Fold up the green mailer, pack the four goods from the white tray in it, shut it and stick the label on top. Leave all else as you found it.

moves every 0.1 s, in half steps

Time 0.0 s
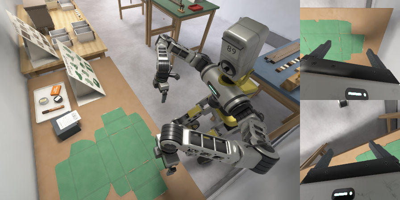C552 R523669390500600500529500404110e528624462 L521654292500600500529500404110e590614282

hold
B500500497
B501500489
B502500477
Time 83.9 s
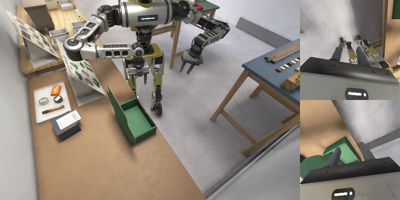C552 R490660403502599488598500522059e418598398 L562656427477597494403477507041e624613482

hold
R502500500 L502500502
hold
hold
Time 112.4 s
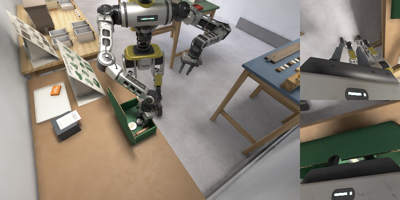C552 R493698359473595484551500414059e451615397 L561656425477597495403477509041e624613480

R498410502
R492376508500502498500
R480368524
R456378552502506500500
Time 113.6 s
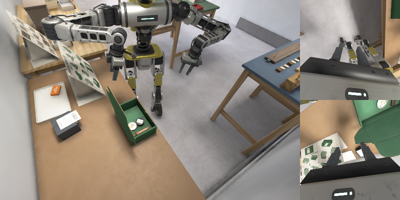C552 R453634396472596491530500405062e400580409 L561656425476597495403477509041e624613480

R372482458502556500500
R368498432502562500500
R368502426502562502504
R368504424502562502500
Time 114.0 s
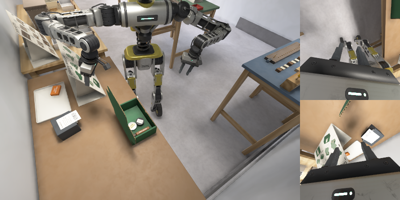C552 R425634382472596505485501401066e385583423 L561656425477597494403477509041e624613480

R368504424500560502500
R370504424498560504500
R370508432498560504503e504500494
R372528470500558502500e494504508
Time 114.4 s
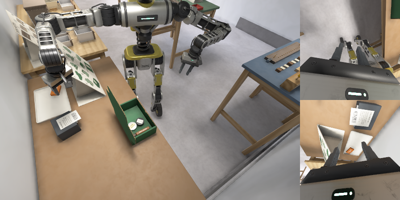C552 R397635368476595518444501417069e384584425 L561656425477597494403477509041e624612480

R376548514498554502500e476512536
R388566556498548502500
R402574582500540502500
R410578594500536502500
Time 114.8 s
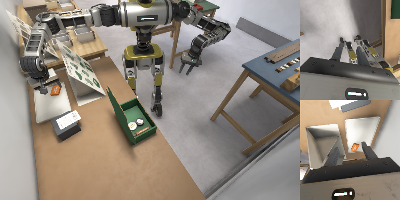C552 R374650381482595525419501441069e377588436 L561656425477597495403477509041e624613480

R412578596500534502503
R414576596502534502500
R414576596502536502503
R414578594500536500500
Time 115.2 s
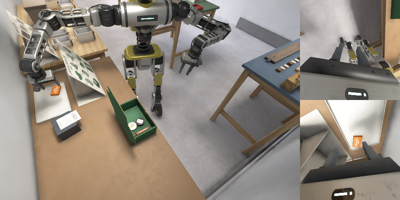C552 R358665400488595530408500461073e372591452 L561656425477597494403477509041e624613480

R414576592500534500500
R426564580500530502500
R444548562500522502500
R468526534500512500500
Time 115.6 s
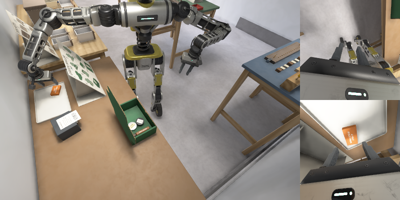C552 R343679417494595532402500482073e371591457 L561656425477597494403477509041e624613480

hold
hold
R502500498
R500506500500500500497
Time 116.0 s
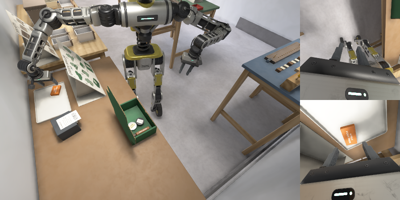C552 R341680419495595532401500484073e371591457 L561656425477597494403477509041e624613480

R500532500
R500560498
R498570498
R498566500
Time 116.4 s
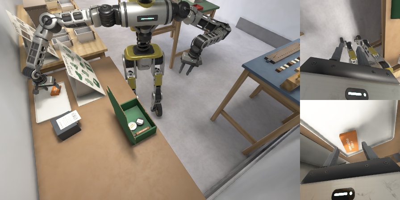C552 R341692418495595532401500484070e373593449 L561656425477597494403477509041e624613480

R500550500
R500534500
R500518500
hold
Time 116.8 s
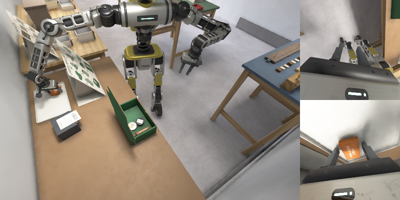C552 R341699418495595532401500484070e375596443 L561656425477597494403477509041e624613480

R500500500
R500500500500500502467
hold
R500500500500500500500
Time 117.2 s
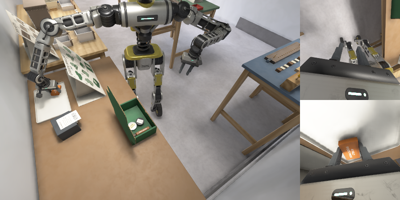C552 R341699418494595532401500484050e375596443 L561656425477597494403477509041e624613480

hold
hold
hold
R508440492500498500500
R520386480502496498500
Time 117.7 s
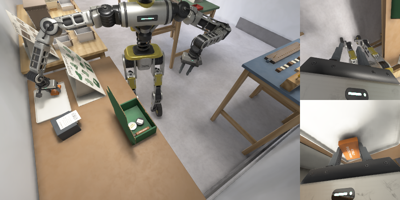C552 R342694418494595532401500483050e373594446 L561656425477597495403477509041e624613480

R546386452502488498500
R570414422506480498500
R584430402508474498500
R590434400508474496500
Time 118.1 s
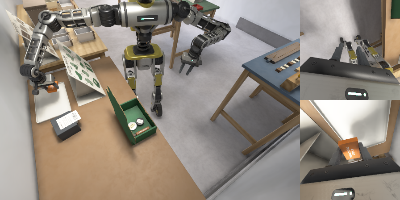C552 R355674403492594534404502471050e373591448 L561656425477597495403477509041e624613480

R592434402506474496500
R590434402506474496500
R588436402506476496500
R590436404506476496500
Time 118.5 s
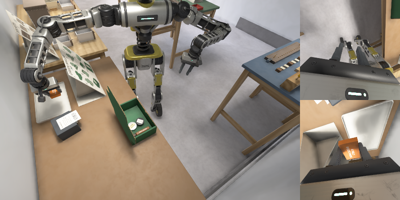C552 R374660381488593536412506453050e379591432 L561656425477597494403477509041e624613480

R598436416506472496500
R606438436504468498500
R616446480500464498500
R626454520496460498500
